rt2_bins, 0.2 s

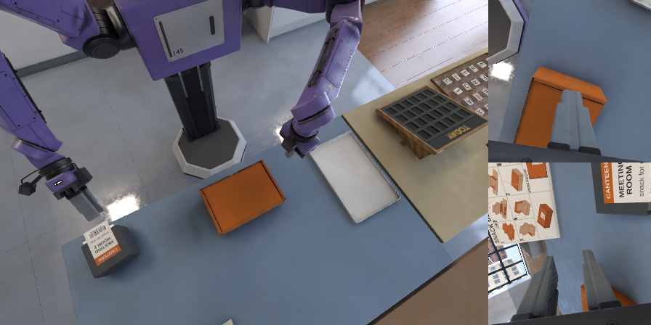R 459 -456 224, 82 10 -56, -56 -7 -83, 30. L 555 106 224, 0 0 -100, 99 16 0, 0. Base. Camera 726 -174 835, -31 21 -93, 48 88 4

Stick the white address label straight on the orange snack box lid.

0 128 128 128 128 128 128 175 128 128 128 128 128 128 255 130 128 126
